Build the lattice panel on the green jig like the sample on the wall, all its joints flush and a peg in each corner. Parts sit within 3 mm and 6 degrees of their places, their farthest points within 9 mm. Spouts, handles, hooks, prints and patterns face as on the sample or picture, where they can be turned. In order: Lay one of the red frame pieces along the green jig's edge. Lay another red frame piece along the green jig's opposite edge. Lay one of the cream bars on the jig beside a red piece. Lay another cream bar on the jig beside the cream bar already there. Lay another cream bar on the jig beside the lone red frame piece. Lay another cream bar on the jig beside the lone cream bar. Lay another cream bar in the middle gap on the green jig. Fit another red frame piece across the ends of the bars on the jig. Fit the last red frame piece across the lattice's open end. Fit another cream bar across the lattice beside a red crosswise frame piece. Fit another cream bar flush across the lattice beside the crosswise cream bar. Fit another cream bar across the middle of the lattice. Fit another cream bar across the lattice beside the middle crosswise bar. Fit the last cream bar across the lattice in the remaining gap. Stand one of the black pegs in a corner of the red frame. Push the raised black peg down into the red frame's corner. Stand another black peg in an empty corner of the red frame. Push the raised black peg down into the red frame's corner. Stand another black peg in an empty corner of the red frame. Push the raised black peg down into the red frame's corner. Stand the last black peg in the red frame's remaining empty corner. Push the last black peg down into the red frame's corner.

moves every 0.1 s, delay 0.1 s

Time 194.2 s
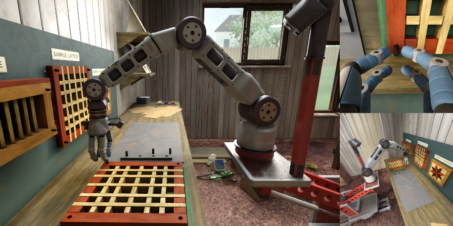C513 R437581420501600499500499400016t519484647i518516647m482516647r482485646e517471435

R500488500
R500492500
R500496500
R500498500
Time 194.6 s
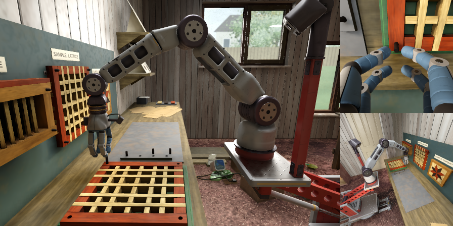C513 R437577420501600499500499400016t519484647i518516647m482516647r482485646e518470436

hold
hold
R500499499501500501500t500503500i500496500m500497500r500503500
R499499498t500505500i500495500m500495500r500504500
Rt500505500i500495500r500504500
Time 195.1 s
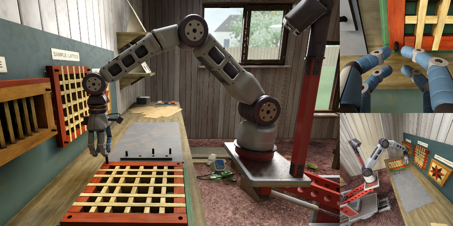C513 R437576420501600500500500400013t519486647i518514647m482515647r482486646e519469436

Rt500505500i500494500m500495500r500504500
R500502500t500505500i500495500m500495500r500504500
R500503500t500505500i500494500m500495500r500504500
R500504500t500505500i500495500m500495500r500504500
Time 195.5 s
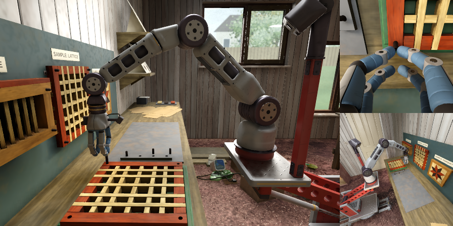C513 R437577419501600500500500400000t519492647i518508647m482509647r482491646e519469435

R500504500t500503500m500496500r500504500
R500505501t500503499i500494498m500496499r500504499
R501506501t500507497i500488495m500490496r500509496
R501509501
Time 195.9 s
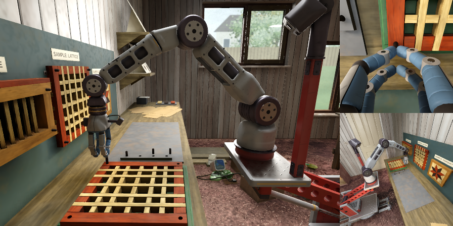C513 R437578419501600500500500400000t519494647i518507648m482506647r482493647e518470435

R501510501i500488495
R500512501
R500512500
R501512500
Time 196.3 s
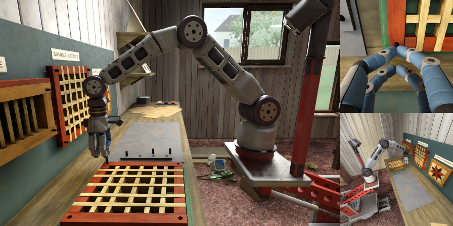C513 R436579420501600500500500400000t519495646i518507648m482505647r482493646e518470435

hold
hold
hold
R501512499
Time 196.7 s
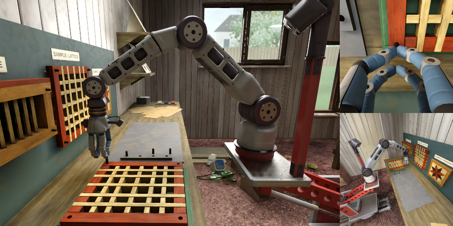C513 R436579420501600500500500400000t519495646i518507648m482505647r482493646e518471435

R501513500
R501515500
R501517500
R501519499
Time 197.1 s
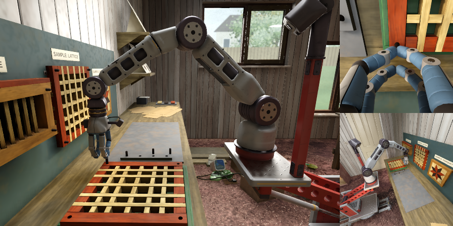C513 R436580420501600500500500400000t519496646i518507648m482505647r482493646e517471435

R501519499
R501519499
R502519499
R502519499
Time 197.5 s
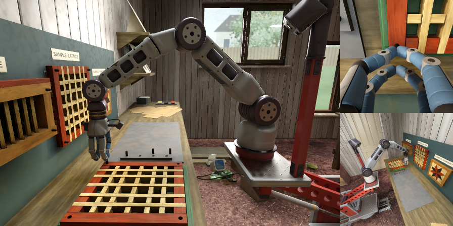C513 R436582420501600500500500400000t519496646i518507647m482505647r482493646e516472435

R501519499
hold
hold
R501507500i500488495m500492496
R501498500t500501499i500493496m500496497r500504497
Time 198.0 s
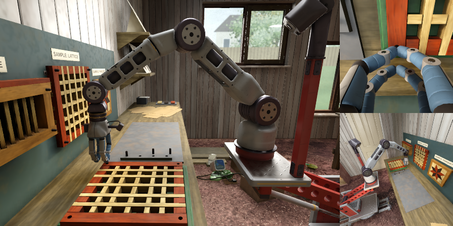C513 R436584420501600500500500400000t519496645i518507647m482505647r482493646e516473435

R501489500t500494500i500502498m500505499r500496499
R501483501t500489500i500509499m500511500r500491500
R503486506i500510500r500491501
R507495515t500494501
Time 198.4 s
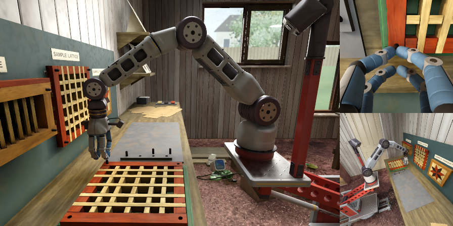C513 R437580420501600500500500400003t519490646i518509646m482509646r482490645e518470435

R514499529
R519500542
R522500549
R522500548500500499500
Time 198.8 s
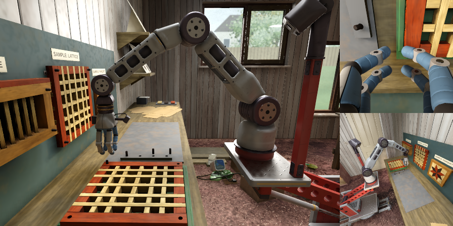C513 R442578430501600500500500400017t519484647i518516646m482516647r482484646e522465441

R517500536
R510502523
R505510511
R502517504
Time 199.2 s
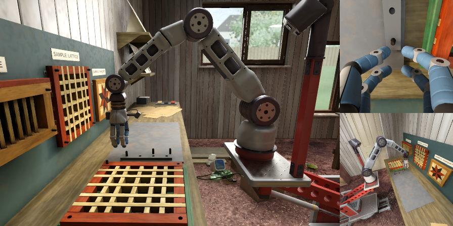C513 R449578445501600499500499400017t519484647i518517646m482516647r482484647e526461448

R500515500
hold
hold
hold
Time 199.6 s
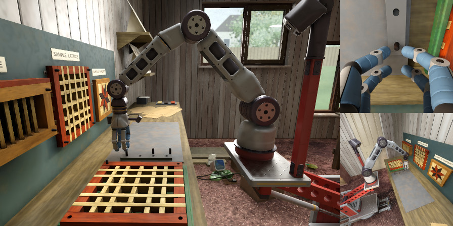C513 R450583446501600500500500400017t519484647i518517646m482516647r482484647e524463448

R499505499
R499511498500501501500
R500515498
R501513500
R500509500
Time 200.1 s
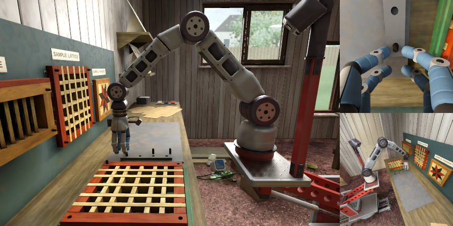C513 R449587446501600500499500400017t519484647i518517646m482516647r482484647e523464448

hold
hold
hold
Rt500502500i500499500m500498500r500502500
Rt500506500i500496500m500495500r500505500
